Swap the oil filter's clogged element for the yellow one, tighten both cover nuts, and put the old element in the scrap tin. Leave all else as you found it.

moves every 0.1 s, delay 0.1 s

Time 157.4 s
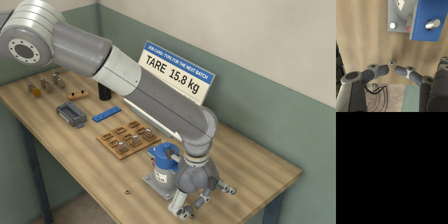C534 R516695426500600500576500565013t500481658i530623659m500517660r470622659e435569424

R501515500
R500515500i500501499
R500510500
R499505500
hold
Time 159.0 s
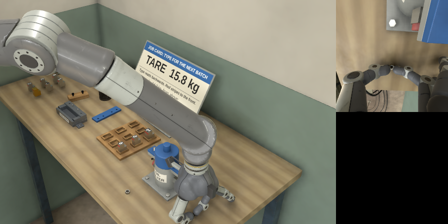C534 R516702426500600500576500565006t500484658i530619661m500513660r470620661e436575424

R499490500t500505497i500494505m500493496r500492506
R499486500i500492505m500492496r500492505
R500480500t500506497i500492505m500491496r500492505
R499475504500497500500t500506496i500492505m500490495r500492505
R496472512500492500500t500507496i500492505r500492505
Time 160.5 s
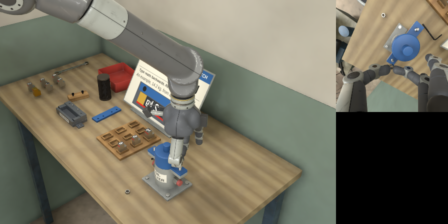C534 R508670448500600500529500596005t500484658i530596676m500512660r470595676e428545429

R500513500
R499506500
hold
hold
R500502499
R500504499
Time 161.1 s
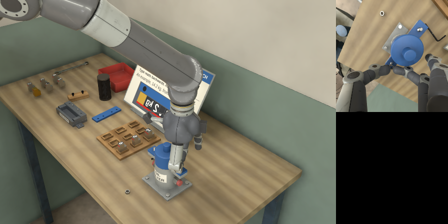C534 R508675449500600500528500596005t500484658i530595676m500512660r470595676e429548430

R500504500
R500503500
R500503500
R500503500
R500503500
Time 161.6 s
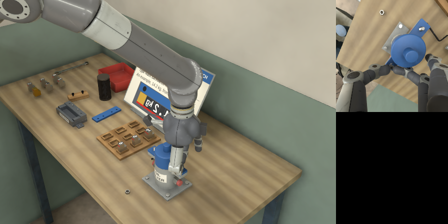C534 R508676449500600500528500596005t500484658i530595676m500512660r470595676e430550430

R499503500
hold
hold
R499502499500522500500
R500502499500544500500
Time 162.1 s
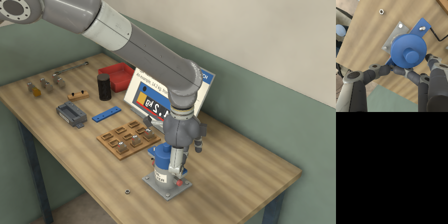C534 R508677449500600500528500596005t500484658i530595676m500513660r470595676e430550430

R500502499500551500500
R499501499500551500500
R499501499500551500500e500497510
R500501499500548500500t500505497i500499500m500492496
R500501499500530500500t500502499m500497499
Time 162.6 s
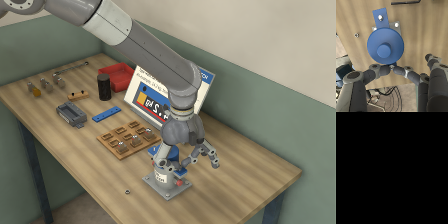C534 R508677448500600500594500535005t500484658i530595676m500513660r470595676e430548436

R500501500500506500500t500499500i500501500m500501500
R500501500500479500500t500498500i500501500m500502500
R500500500500458500500t500496500m500504500
R500500501500450500500
R500500501500449500500t500505500i500529481m500495500r500530481
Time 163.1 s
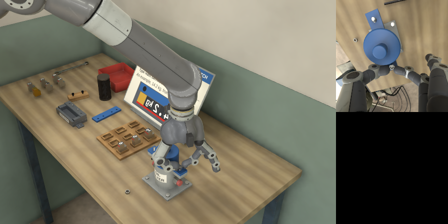C534 R508677448500600500591500542009t500482658i530596676m500515660r470595676e430548436

R500500501500449500500m500495500
R500499501500456500500m500499500
R500500500500493500500t500501499m500498499
R500501500500532500500t500502498i500501499m500494497r500500499
R500501500500549500500i500498502r500496503e500497509
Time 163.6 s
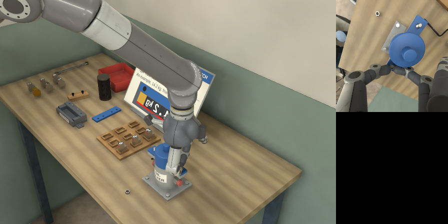C534 R508677448500600500543500590006t500485659i530623659m500514661r470624658e430550431

R500500499500551500500t500503498i500496503r500494505
R500500499500551500500i500496503m500494497r500493506
R500500499500547500500t500503498m500495498r500495504
R500500499500529500500t500501499i500501499m500498499r500501499
R500500499500506500500t500499500i500502498m500501500r500505496
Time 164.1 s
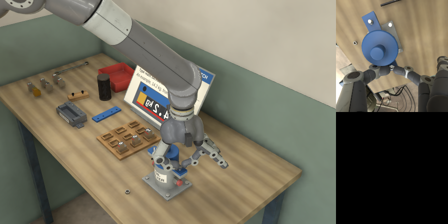C534 R508677448500600500598500518005t500484658i530618663m500513660r470617664e430548438

R500500500500479500500t500498500i500502499m500503500
R500500501500458500500t500496500i500502499m500504500
R500500501500450500500t500497500i500502498r500502498
R500500500500449500500t500506500i500504496m500495500r500504497
R500500501500449500500t500506500m500495500
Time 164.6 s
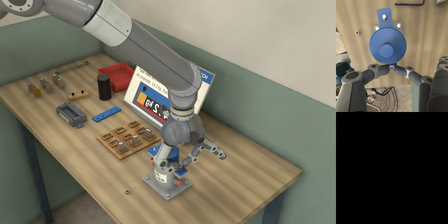C534 R508677448500600500586500551011t500482658i530621660m500516660r470621660e430549434

R500500501500456500500t500506500m500495500e500505486
R500501500500493500500t500501499m500498499
R500501499500533500500t500503497i500503497m500495497r500497503
R500501499500549500500i500500499r500494505
R500501499500551500500i500499501m500494497r500494505
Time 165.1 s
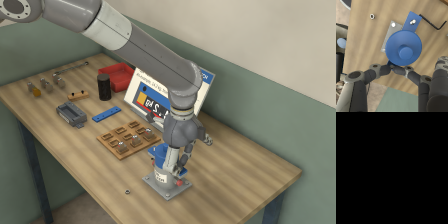C534 R508677448500600500558500582005t500485659i530620661m500514661r470624657e430549431

R500500499500551500500i500499501m500494497r500494505
R500500499500548500500t500504497i500499501m500493496r500492506
R500500499500529500500t500505497i500497502m500492496r500492506
Rt500506497i500496503r500493505
Rt500506496i500496503m500491495r500493505
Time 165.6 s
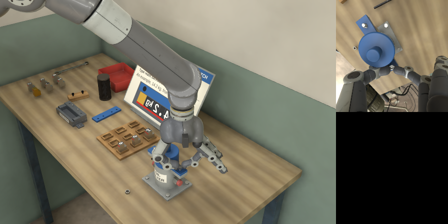C534 R508677448500600500599500510005t500484658i530615665m500513660r470613666e430547438

Rt500507496i500494504m500490495r500493504
Rt500505497i500496503m500493496r500496502
R501500500499500500500t500502499i500501499m500497499r500502499
R501500500500497500500t500499500i500504497m500501500r500505497
R501500500500479500500t500498500m500503500
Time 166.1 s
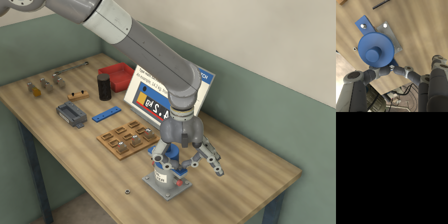C534 R508677448500600500600500510005t500484658i530611669m500513660r470606671e431547439

R500500500500459500500t500496500m500504500
R500500501500450500500t500497500r500501499e499504483
R500500501500449500500t500506499i500515488m500495500r500515488
R500500501500449500500t500506499m500495500
R500500501500456500500t500506500m500495500
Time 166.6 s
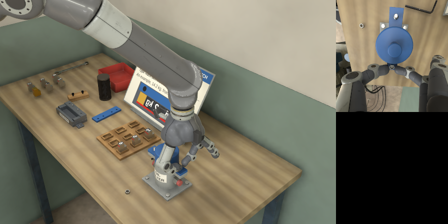C534 R508677448500600500568500574010t500482658i530612667m500515660r470613666e430549432

R499501501500493500500t500501499m500498499
R499501500500532500500t500502497i500500499m500494496r500498502
R500501500500549500500t500504496i500495504m500491494r500493506
R500500500500551500500t500505496i500491507m500490494
R499500499500551500500i500493506m500491495r500492506e500497510
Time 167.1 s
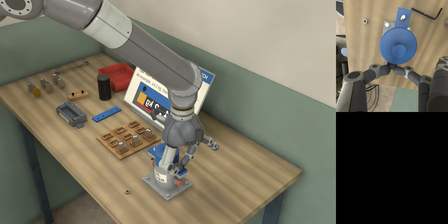C534 R508678448500600500573500568006t500484658i530619662m500513660r470621660e430549433

R500500499500548500500t500505498i500498502m500493497
R500500500500529500500t500502499i500504497m500497499r500501499
R500500500500506499500t500499500i500505496m500501500r500505496
R500500500500480500500t500498500m500503500
R500500500500458500500t500497500m500504500r500503498
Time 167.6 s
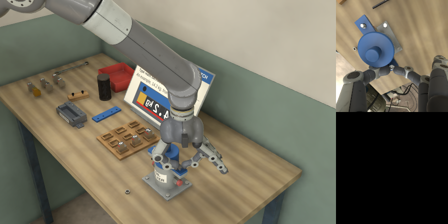C534 R508677448500600500599500511006t500484658i530613667m500513660r470617663e430548438

R501500501500450500500i500505496r500502498
R500500501500449500500t500505500i500511491m500495500r500505496
R500500501500449500500m500495500
R500500501500456500500i500508493m500495500
R500500500500493500500t500501499m500498499
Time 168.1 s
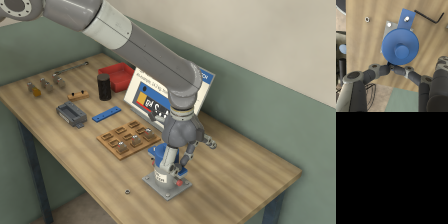C534 R508677449500600500552500586006t500484659i530621660m500514660r470624658e430550431

R500501500500532500500t500503497i500499500m500495496r500498502
R500501500500549500500t500505496i500495504m500491495r500493506e500497509
R500500499500551500500i500492507m500491495r500492507
R500500499500551500500i500493505r500492507
R500500499500547500500t500504497i500497502m500493496r500496503
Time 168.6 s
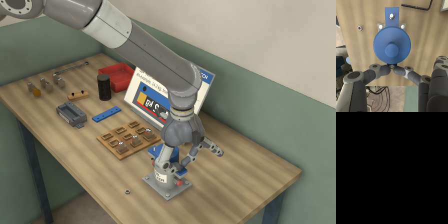C534 R508678448500600500579500561006t500484658i530617664m500513660r470621661e430549434

R500500500500529500500t500502499i500502499m500498499r500501499
R500500500500506500500t500499500i500505497m500501500r500505496
R500500500500480500500t500498500i500503498m500503500
R501500500500458500500t500497500m500504500
R501500500500450500500t500497500i500502498r500502499
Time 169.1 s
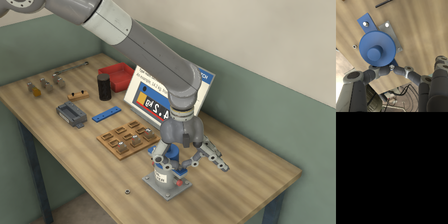C534 R508678448500600500597500523007t500483658i530616665m500514660r470620662e430548437

R500500501500449500500t500505499i500508493m500496500r500505496
R499500501500449500500
R499500501500456500500t500506500m500495500e499504486
R500500500500493500500t500500499m500499499
R500501500500532500500t500502498i500498502m500495497r500498502
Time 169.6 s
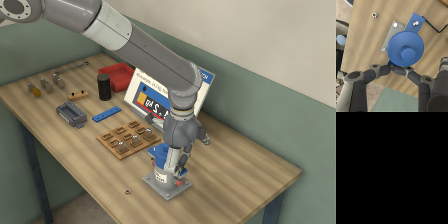C534 R508677449500600500538500593005t500485659i530624658m500514661r470624657e430550429

R500501500500549500500t500504497i500493506m500491495r500493506
R500500499500551500500t500505497m500491495
R500500499500551500500t500506496i500492506m500491495r500492506
R500500499500547500500i500492506r500492506
R500500499500529500500i500492506r500492506
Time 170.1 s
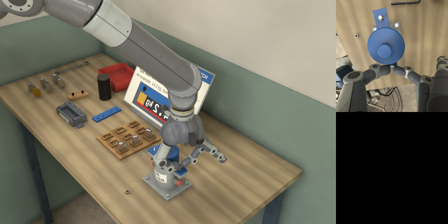C534 R508678448500600500594500535006t500484658i530617664m500513660r470617663e431548436

Ri500492505r500492505
Ri500493505r500492505
Ri500494503r500493504
R501500499499500500500t500505498i500496502m500493497r500495503
Rt500502499i500501499m500497499r500501500
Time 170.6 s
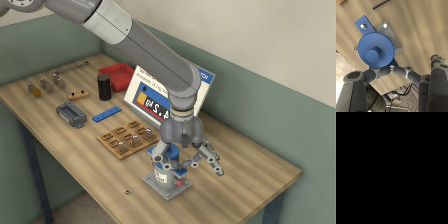C534 R508678448500600501599500510006t500484658i530606672m500513660r470605671e431548438

R501500499500497499500t500499500i500504497m500501500r500504498
R501500500500478500500t500498500i500504498m500503500e499502489
R500500500500458500500t500497500m500504500
R500500501500450500500r500501499
R500500501500449500500t500505499i500516487m500495500r500517486
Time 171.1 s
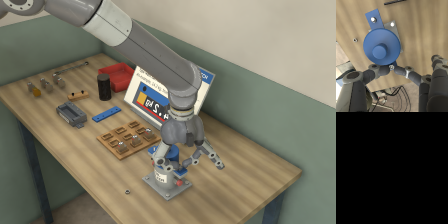C534 R508678448500600500591500542009t500483658i530608670m500515660r470607670e430548435

R500500501500449500500m500495500
R500500501500456500500t500506500i500513489m500495500
R500500500500493500500t500501499i500505496m500498499r500505496
R500501500500532500500t500502498i500498502m500494497r500499501
R500501500500549500500t500504496i500493506m500491494r500495504
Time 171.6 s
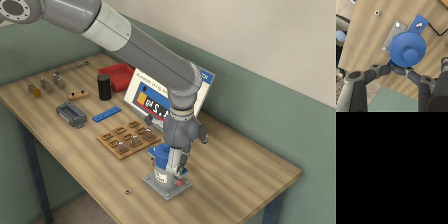C534 R508677448500600500543500590005t500485659i530624657m500514661r470624657e430550430

R500500500500552500500t500505496i500493506m500490494r500492506e500497511
R499500499500551500500t500506497i500492506m500490495r500492506
R499500499500547500500t500505497i500495504m500493496r500496503
R500500500500529500500t500502499i500501499m500497499r500502499
R500500500500506500500t500499500i500505496m500501500r500505496
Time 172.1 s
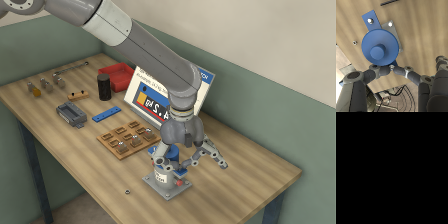C534 R508678448500600500598500518005t500484658i530615665m500513660r470615664e430548437

R500500500500479500500t500497500m500502500
R500500501500458500500t500496500m500504500
R500500501500450500500t500497500i500502498r500502499
R500500501500449500500t500505500i500506495m500495500r500505497
R500500500500449500500m500495500
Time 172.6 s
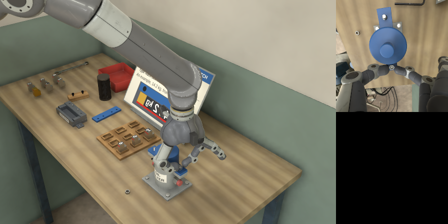C534 R508678448500600500581500559012t500481658i530620661m500516660r470621660e430549434

R500499501500456500500t500506500m500495500
R500500500500493500500t500501499i500501499m500498499
R500501500500532500500t500502497i500497503m500494496r500497502e501499505
R500501500500549500500t500504496i500493506m500491494r500493506
R500500499500551500500t500506496i500493506m500490494r500493506
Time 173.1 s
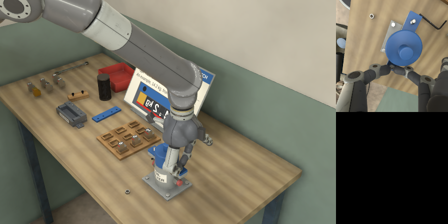C534 R508678449500600500558500582006t500484658i530624657m500513660r470624658e430550431

R500500499500551500500i500492506m500490495r500492506
R500500499500548500500t500505497m500493496r500495504
R500500499500529500500t500502499i500501499m500497499r500501499
R500500499500506500500t500499500i500505496m500501500r500505496
R500500500500479500500t500498500m500502500
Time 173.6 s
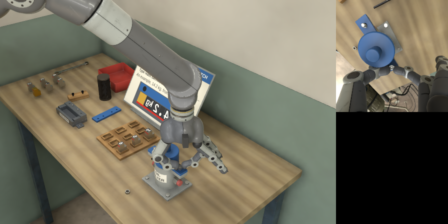C534 R508678448500600500599500510006t500484658i530615665m500513660r470615664e431548438

R500500500500458500500t500497500m500504500
R500500501500450500500i500502499r500502498
R500500501500449500500t500505500i500505496m500495500r500505496e499505484
R500500501500449500500m500495500
R500499500500456500500m500495500
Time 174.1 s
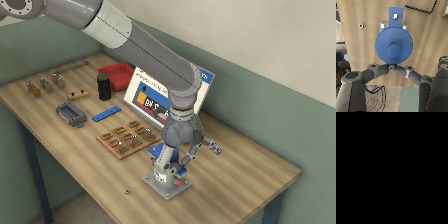C534 R508678448500600500575500567011t500481658i530621660m500516660r470620660e430550432

R500500500500493500500t500501499m500498499
R500501500500532500500t500502497i500498501m500494496r500498502
R500501500500549500500t500505496i500494505m500491494r500493506
R500500499500551500500i500493506m500490494r500492507
R500500499500551500500t500506497i500492506m500490495r500492507e500496511
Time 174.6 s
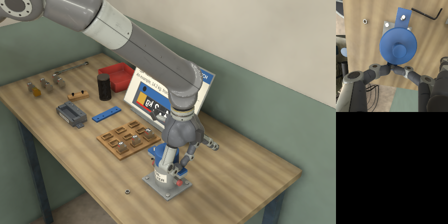C534 R508678448500600500573500569005t500484658i530622660m500513660r470622659e430549433

R500500499500547500500i500492506r500492506
R500500500500529500500i500492506r500492506
R500500500i500492505r500493505
Ri500492505r500495504
Ri500492505r500498501
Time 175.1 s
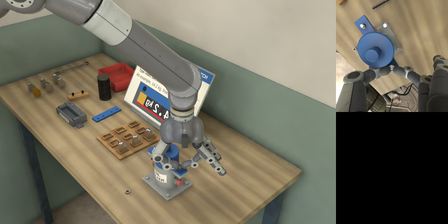C534 R508678448500600500600500510005t500484658i530610669m500513660r470610669e431548437

Rt500505497i500495503m500493496
R500500500500501500500t500502499i500501499m500497499r500502499
R500500500500497500500t500499500i500505497m500501500
R500500500500478499500t500498500i500505497m500502500r500505497
R500501500500459499500t500496500m500504500
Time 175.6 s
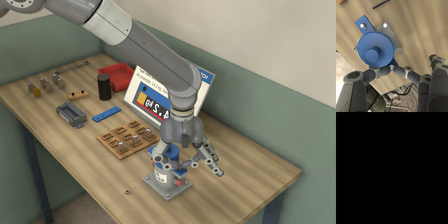C534 R508678448500600500599500512006t500484658i530605671m500513660r470606672e431548437

R500500501500451500500
R500500501500449500500t500505500i500517487m500495500r500517487
R501500501500448500500i500517487m500495500
R500500501500456500500m500495500e500506487
R500500500500493500500t500501499m500498499
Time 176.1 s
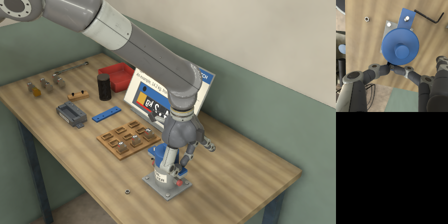C534 R508678449500600500551499586006t500484659i530620661m500513661r470619662e430550431

R500501500500533500500t500503497i500498501m500494496r500501499
R500501499499549500500i500493506r500497502
R499501499500551500500i500493506r500496504
R499500499500551500500i500493505m500494497r500496503
R499500499500547500500i500495503m500495497e501498510
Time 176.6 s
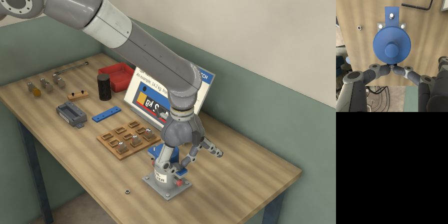C534 R508678448500600500585500553005t500484658i530619662m500513660r470618663e430549434

R500500500500530500500t500501499i500501499m500498499r500501499
R500500500500507500500t500499500i500505496m500501500
R500500500500479500500t500498500m500502500r500502499
R500500501500458500500t500496500i500503498m500504500
R500500501500450500500t500497500i500502499m500504500
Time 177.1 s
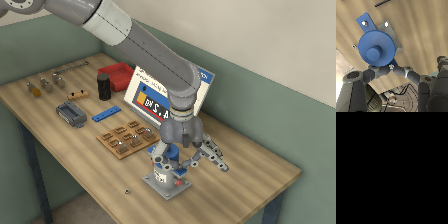C534 R508678448500600500597500524007t500483658i530618662m500513660r470618662e430548436

R501500501500449500500t500506500i500506496m500495500r500506495
R500500500500449500500t500506500m500495500
R500500500500456500500t500506500m500495500
R500500500500493500500t500501498m500498498
R500501500500532500500t500503497i500497502m500494496r500498501
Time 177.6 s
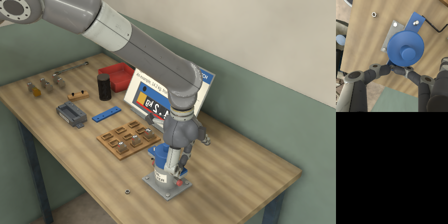C534 R508678448500600500538500592005t500485659i530624657m500514661r470624658e430550429

R500501500500549500500t500505496i500493506m500490494r500494505e501497510
R500500499500551500500i500493506r500493506
R500500499500551500500i500492506r500492506
R500500499500547500500t500504497i500495503m500493496r500495504
R500500500500529500500t500502499i500501499m500497499r500501499
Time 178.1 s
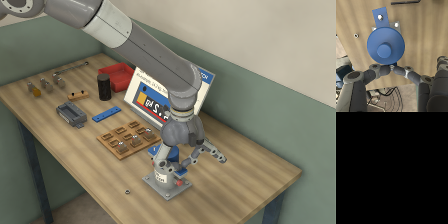C534 R508678448500600500590500544005t500484658i530618663m500513660r470618662e431549435

R500500500500506500500t500499500i500506496m500501500r500505496
R500500500500479500500t500498500m500503500r500505496
R500500501500458500500t500497500m500504500
R500500501500450500500i500501499r500502498
R500500501500449500500t500505499i500504496m500495500r500505496e500506484
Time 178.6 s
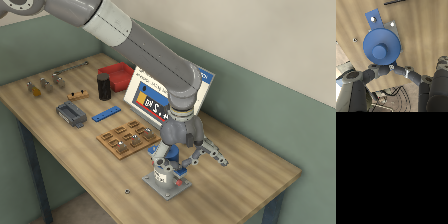C534 R508678448500600500591500541009t500483658i530620661m500515660r470620661e431549435

R500500500500449500500t500506500m500495500
R501500500500456500500m500495500
R500500500500493500500t500501499m500498499
R500501500500532500500t500502497i500502498m500494496r500497502
R500501500500549500500t500504496i500498502m500491494r500493506
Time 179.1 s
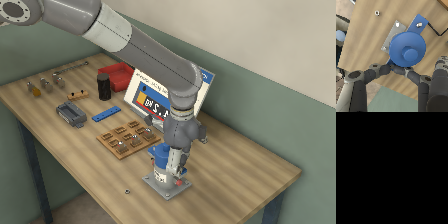C534 R508678448500600500538500593005t500485659i530620661m500514661r470625657e430551429

R500500499500552500500t500505496i500494504m500491495r500493506
R499500499500551500500t500506496i500493505m500491495r500492506e500496511
R500500499500547500500i500493505r500492506
R500500500500529500500i500492505r500492506
Ri500492505r500492505
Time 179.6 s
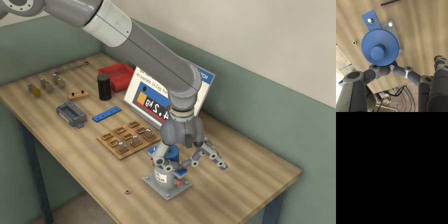C534 R508678448500600500598500518006t500484658i530612667m500513660r470614666e431548436

Ri500493504r500492505
Ri500493504r500493504
Rt500505498i500496502m500493497
R500500500500500500500t500502499i500501499m500498499r500501500
R500500500500497500500t500499500i500504498m500501500r500504498
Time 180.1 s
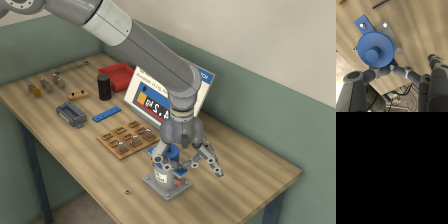C534 R508678448500600500599500510005t500484658i530601674m500513660r470603672e431548437

R500500500500479500500t500498500i500504498m500502500
R500500500500459500500t500497500m500504500
R500500500500450500500i500504497r500504497
R500500501500449500500t500505500i500520485m500495500r500518486
R500500501500449500500i500519486m500495500r500517487
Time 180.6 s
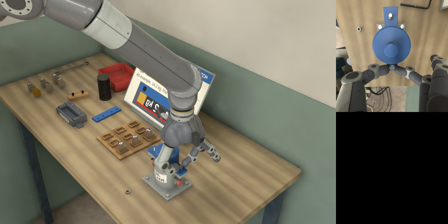C534 R508678448500600500581500559011t500482658i530606671m500516660r470608670e430549433

R500500501500456500500m500495500e500506487
R500500500500493500500t500501499m500498499
R500501500500533500500t500503497i500498501m500495497r500499501
R500501500500549500500t500505496i500493506m500491494r500494505
R500500499500551500500i500493506m500490494r500490508
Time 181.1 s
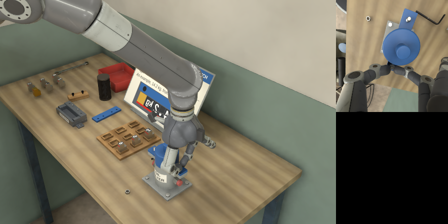C534 R508678448500600500565500576005t500484658i530622659m500513660r470623658e430550430

R500500499500551500500i500492506m500491495
R500500499500547500500t500504497i500495504m500493496r500496503
R500500500500529500500t500502499i500501499m500498499r500503498
R500500500499507500500t500499500i500505496m500501500r500505496
R501500500499480500500t500498500i500505496m500503500e500502492
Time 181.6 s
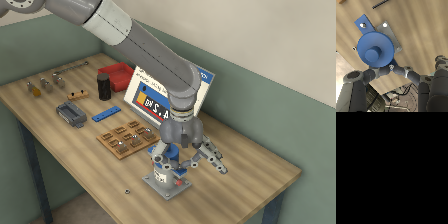C534 R508678448500600500599500510006t500484658i530616664m500513660r470617663e431548437

R501500500500458500500t500496500m500504500
R500500500501449500500t500497500
R500500501500449500500t500505500i500505496m500495500r500508493
R500500502500449500500m500495500
R500500501500456500500m500495500
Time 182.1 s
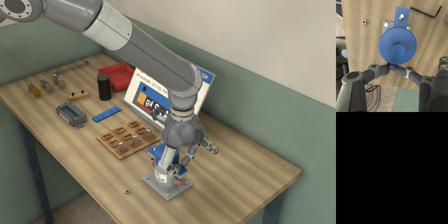C534 R508678448500600500568500574010t500482658i530621660m500516660r470617664e430550431

R500500500500493500500t500501499m500499499
R500501500500532500500t500502497i500499501m500495497r500502498
R500501500500549500500t500504496i500495505m500491495r500498502
R500500499500552500500t500506496i500491508m500490495r500494505e500497510
R499500499500551500500i500492507r500492506
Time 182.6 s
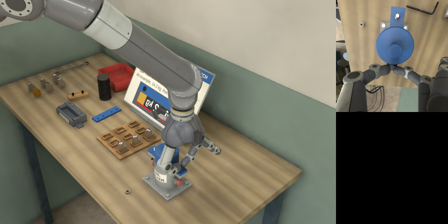C534 R508678448500600500579500561006t500484658i530621660m500513660r470619662e431550432

R499500499500547500500t500505497i500496503m500493496r500495504
R500500500500529500500t500502499i500502498m500497499r500502499
R500500500500506500500t500499500i500506495m500501500r500506496
R500500500500479500500t500497500i500506496m500502500
R500500500500458500500t500496500i500506495m500504500
